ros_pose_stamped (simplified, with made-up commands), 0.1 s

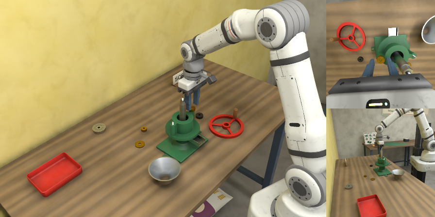R 115 -503 989, 0 1 -100, 94 33 0, 36. Base. Camera 644 321 1709, -35 -72 -60, -88 46 -3
pose: {position: {x: 0.1151, y: -0.5034, z: 0.9895}, orientation: {x: -0.577, y: -0.817, z: -0.003, w: 0.002}}
gripper: {position: 0.0357}
base: {forward: 0.0000, left: 0.0000, turn_left: 0.000}

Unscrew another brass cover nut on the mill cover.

pose: {position: {x: 0.1151, y: -0.5034, z: 0.9791}, orientation: {x: -0.577, y: -0.817, z: -0.003, w: 0.001}}
base: {forward: 0.0001, left: 0.0000, turn_left: 0.000}
